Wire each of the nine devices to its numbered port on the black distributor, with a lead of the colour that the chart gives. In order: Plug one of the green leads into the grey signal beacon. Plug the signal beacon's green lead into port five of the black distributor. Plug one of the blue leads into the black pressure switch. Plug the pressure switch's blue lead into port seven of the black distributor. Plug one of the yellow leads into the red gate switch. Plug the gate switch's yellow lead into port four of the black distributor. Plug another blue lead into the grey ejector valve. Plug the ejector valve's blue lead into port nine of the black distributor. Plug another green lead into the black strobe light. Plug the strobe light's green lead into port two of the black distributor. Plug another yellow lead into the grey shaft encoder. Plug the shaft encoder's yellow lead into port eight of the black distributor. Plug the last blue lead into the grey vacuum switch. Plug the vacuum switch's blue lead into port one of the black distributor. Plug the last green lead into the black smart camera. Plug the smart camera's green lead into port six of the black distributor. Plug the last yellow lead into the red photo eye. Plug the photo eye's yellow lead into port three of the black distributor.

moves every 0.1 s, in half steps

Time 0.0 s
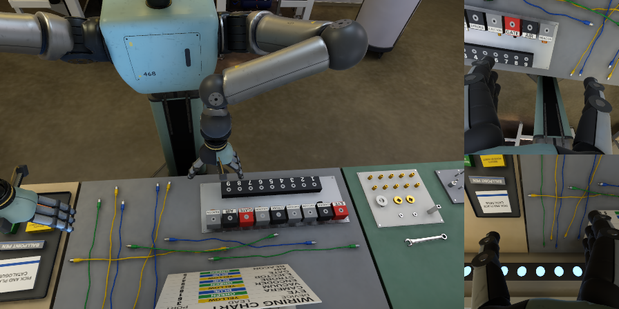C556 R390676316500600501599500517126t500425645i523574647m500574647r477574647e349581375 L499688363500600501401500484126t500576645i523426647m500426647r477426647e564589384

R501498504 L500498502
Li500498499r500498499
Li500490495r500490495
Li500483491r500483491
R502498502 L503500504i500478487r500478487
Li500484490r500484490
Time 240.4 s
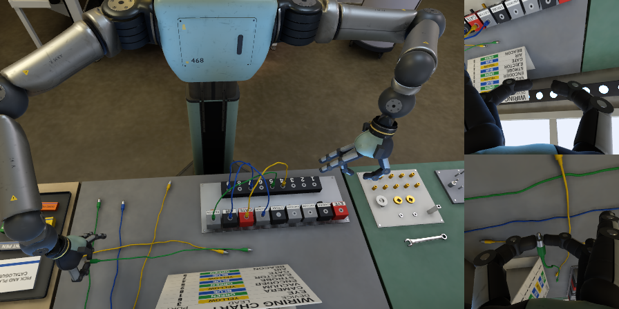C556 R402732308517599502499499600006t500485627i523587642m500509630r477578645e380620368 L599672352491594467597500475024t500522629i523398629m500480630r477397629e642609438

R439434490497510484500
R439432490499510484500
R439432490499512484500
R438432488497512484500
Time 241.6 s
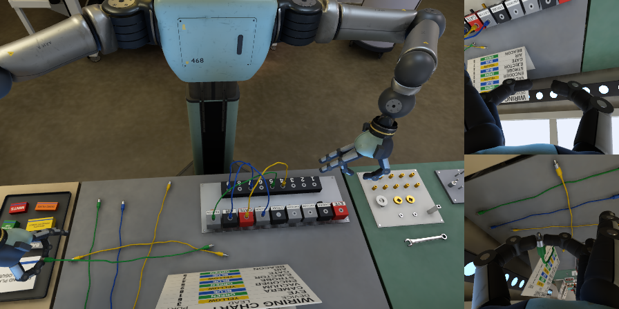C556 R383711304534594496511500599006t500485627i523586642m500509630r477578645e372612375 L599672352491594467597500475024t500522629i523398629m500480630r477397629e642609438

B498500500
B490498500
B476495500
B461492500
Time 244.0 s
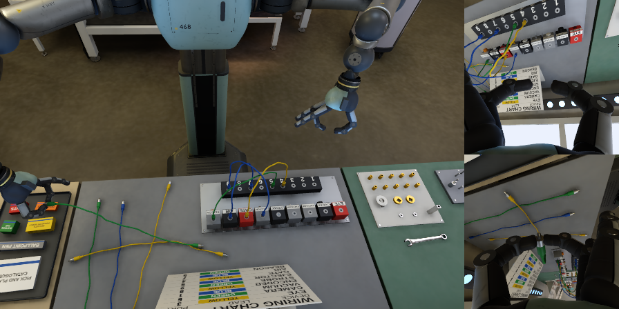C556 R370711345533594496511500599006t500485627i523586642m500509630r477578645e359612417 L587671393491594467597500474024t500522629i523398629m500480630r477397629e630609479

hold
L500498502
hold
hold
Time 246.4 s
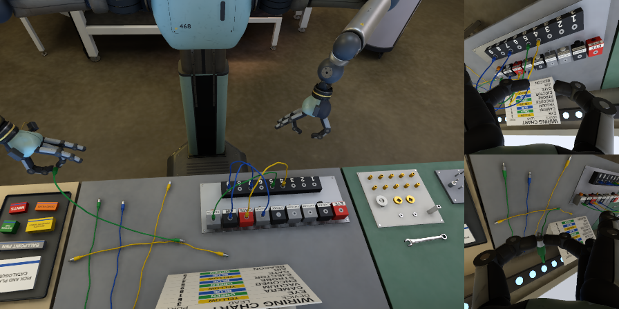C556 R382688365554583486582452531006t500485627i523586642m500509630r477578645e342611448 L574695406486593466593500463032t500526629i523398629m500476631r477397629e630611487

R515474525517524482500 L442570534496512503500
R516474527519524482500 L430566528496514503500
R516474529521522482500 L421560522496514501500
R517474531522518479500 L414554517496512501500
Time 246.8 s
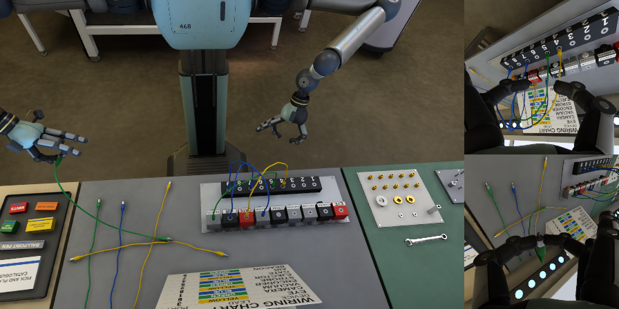C556 R386682371562577488578438509006t500485627i523586642m500509630r477578645e341611453 L558709412482592465589500454032t500526629i523398629m500476631r477397629e630616479

R516474529524516479500 L411550512498512502500e486538413
R518474531524514479500 L406550511498512502500e481544406
R518474531524514479500 L407544506496512503500e470550410
R519474533526514476500 L406542509496512503500e462556412
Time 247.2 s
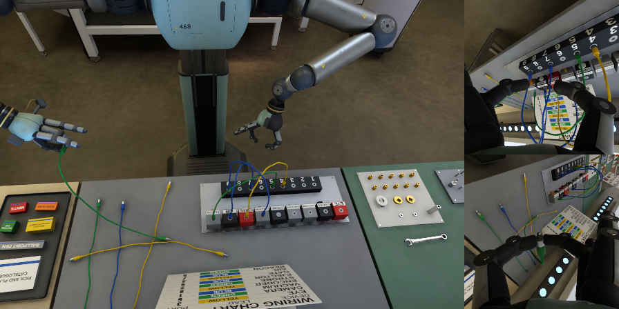C556 R390677377573568494567427488006t500485627i523586642m500509630r477578645e340611456 L538720413478591465584500446032t500526629i523398629m500476631r477397629e626626460

R519474535526514476500 L405534505496512503500e454556411
R519474535526514476500 L398526502496514503500e440554406
R519474533526514476500 L398518498496514503500
R519476533526514476500 L395514497498512502500
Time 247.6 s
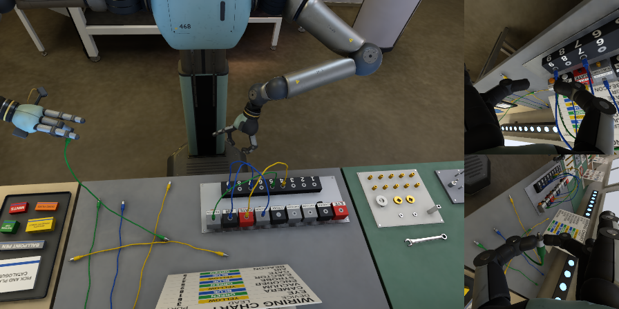C556 R394671384583555498551421466006t500485627i523586642m500509630r477578645e340611461 L516726413473590466579500438032t500526629i523398629m500476631r477397629e613638440

R519476533526514478500 L396510492498512502500
R519474535526514478500 L396508492496512503500
R519472535526514476500 L398508492496512503500e404530430
R519472533524514477500 L402506487498512502500
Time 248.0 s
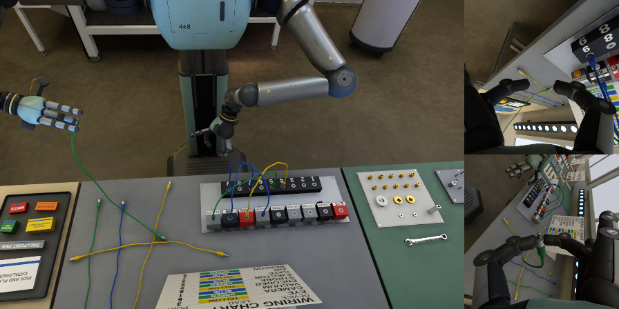C556 R398666391591541498533423445006t500485627i523586642m500509630r477578645e339612468 L493728410468589467573500431032t500526629i523398629m500476631r477397629e594646423

R516472529524514479500e499514537 L410504477498512502500
R515470525526514478500 L422502467498512502500
R513466522526514476500 L432500448496512503500
R510466520526514476500 L444498434496512503500
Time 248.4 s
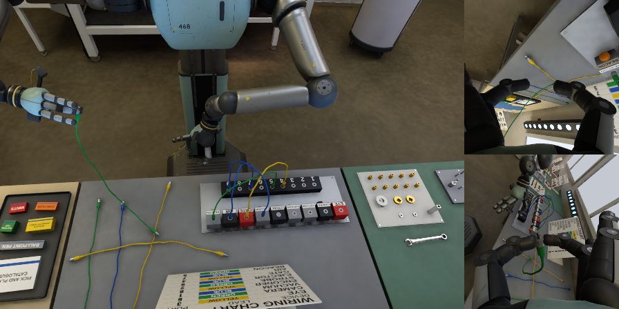C556 R400659395596526494515432428006t500485627i523586642m500509630r477578645e339614477 L476729401464588468566500425032t500526629i523398629m500476631r477397629e578649414

R505464515524516477500 L454496424498512502500
R502462512524516479500 L459494417498512502500
R500460512526514478500 L460492414496512503500e462478475
R500462510524514479500 L463492420496510503500
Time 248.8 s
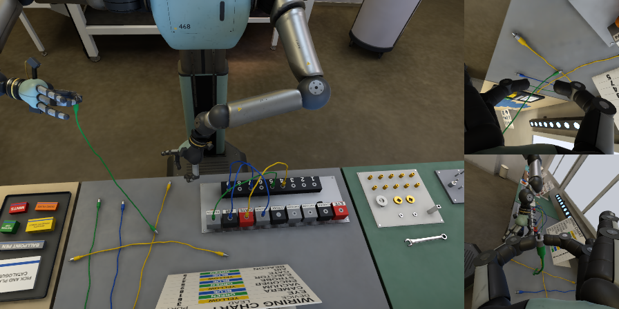C556 R400651397598513487496446416006t500485627i523586642m500509630r477578645e340619487 L466728382461587470559499420032t500526629i523398629m500476631r477397629e570646409

R502476508515508485500 L478494449498506502500
hold
L502498500
hold
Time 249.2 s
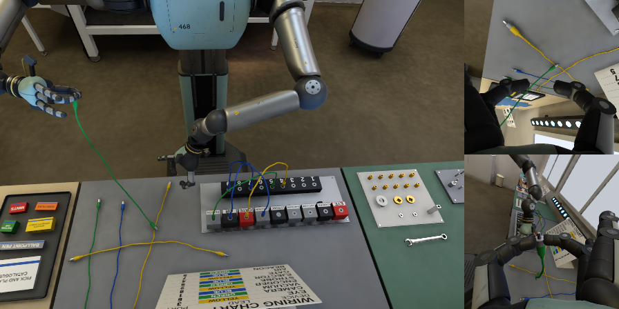C556 R401649398599508486492450414006t500485627i523586642m500509630r477578645e341622490 L464728378459587471558500419032t500526629i523398629m500476631r477397629e567644407

R502498502
Rt500514493
L503498504
R503498504 L505496505
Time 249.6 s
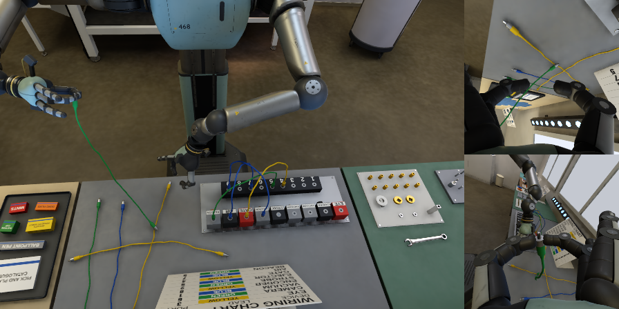C556 R400649398599508486492450414006t500485627i523586642m500508630r477578645e341622490 L464728378459587471558500419032t500526629i523398629m500476631r477397629e567644407

hold
L503498504
hold
hold
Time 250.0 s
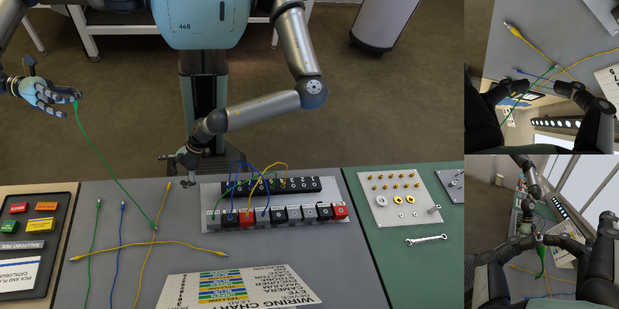C556 R401649398599508486492450414006t500485628i523586642m500508630r477578645e341623490 L465727379459587471558500419032t500526629i523398629m500476631r477397629e567644407

hold
hold
hold
hold
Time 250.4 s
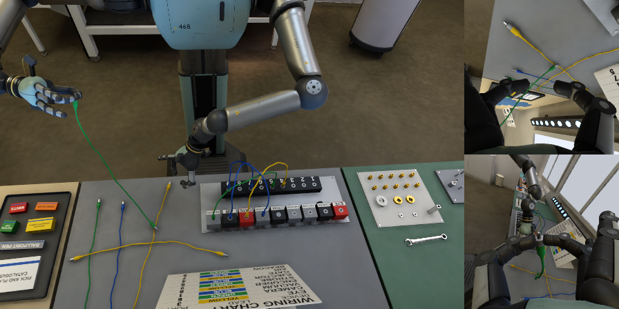C556 R401649398599508486492450414006t500485628i523586642m500508630r477578645e341623490 L465727379459587471558500419032t500526629i523398629m500476631r477397629e567644407

hold
hold
hold
hold
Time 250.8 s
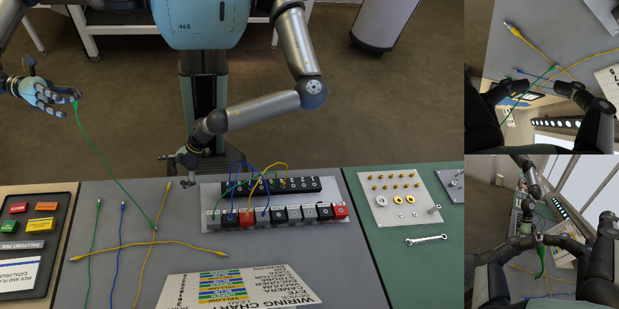C556 R401649398599508486492450414006t500485628i523586642m500508630r477578645e341623490 L465727379459587471558500419032t500526629i523398629m500476631r477397629e567644407

hold
hold
R532486475503504504500
R561476447505506505500
R573470436507506505500
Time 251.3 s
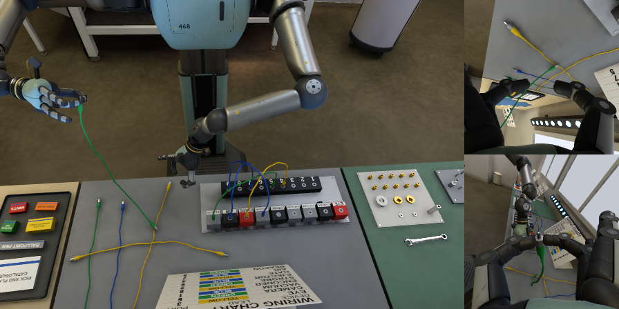C556 R408646390598511484491452413006t500484628i523586642m500508630r477578645e341624487 L465727379459587471558500419032t500526629i523398629m500476631r477397629e567644407

R573472436509506504500
R573470436507506505500
R571470439507506505500
R571470439507508507500t500515491
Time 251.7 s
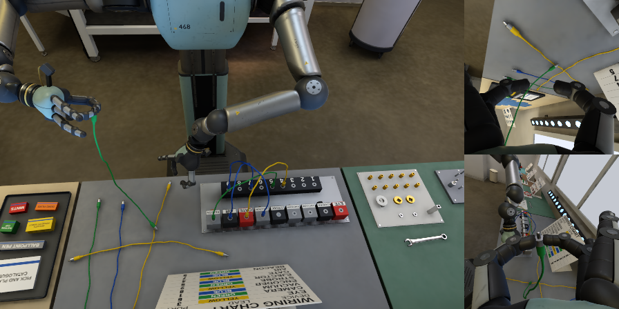C556 R424640376597516481490458410006t500484628i523586642m500508630r477578645e339621473 L465728378459587471558500419032t500526629i523398629m500476631r477397629e567644407

R571472439507508505500
R571472439507506505500
R573470436507506505500
R571472439507508505500
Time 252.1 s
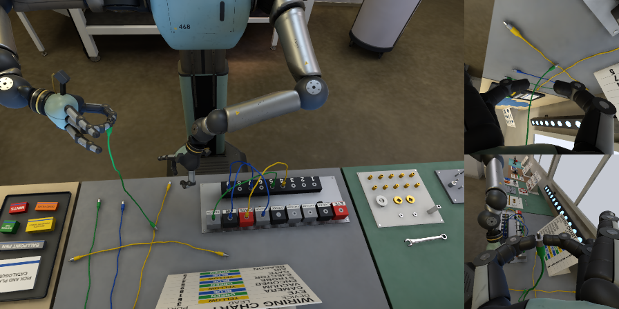C556 R439635362595521478488462408006t500484628i523586642m500508630r477578645e340610455 L465728378459587471558500419032t500526629i523398629m500476631r477397629e567644407

R571472439507508505500e525456413
R570472441507506505500
R566470444505506505500
R546464464503504504500
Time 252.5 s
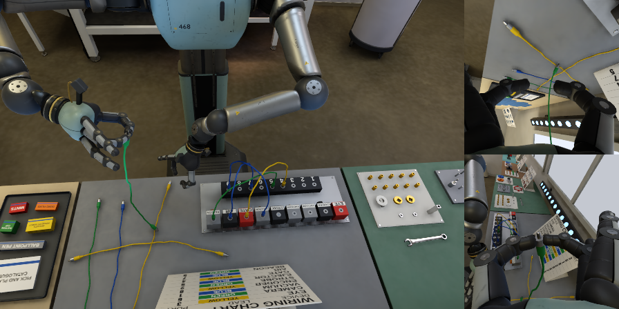C556 R452629349594526476486466407006t500484628i523586642m500508630r477578645e347601438 L465728378459587471558500419032t500526629i523398629m500476631r477397629e567644407

R520462488
R506456499500502500500
R501460506
R502476512
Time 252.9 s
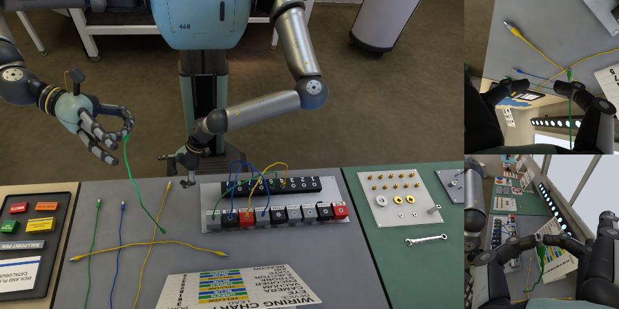C556 R453621348593526475485467407006t500484628i523586642m500508630r477578645e348599436 L465727379459587471558500419032t500526629i523398629m500476631r477397629e567644407

R505490515
R506498519
R506498521
R504498522
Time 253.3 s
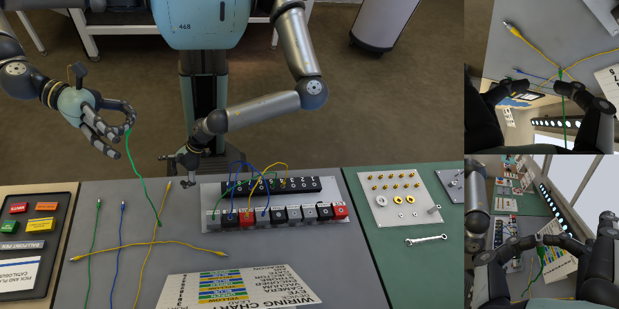C556 R454621352593526475485467407006t500484628i523586642m500508630r477578645e347599438 L465728378459587471558500419032t500526629i523398629m500476631r477397629e567644407

R504498522
R504498520
R504498520
R504498520
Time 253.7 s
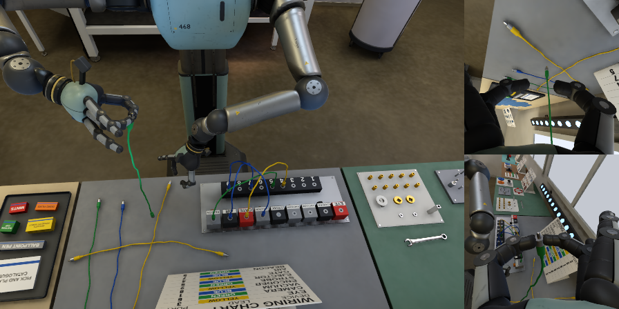C556 R454621355593526475485467407006t500484628i523586642m500508630r477578645e345601441 L465727379459587471558500419032t500526629i523398629m500476631r477397629e567644407

R506498521
R506498521
R504498520
R504498522
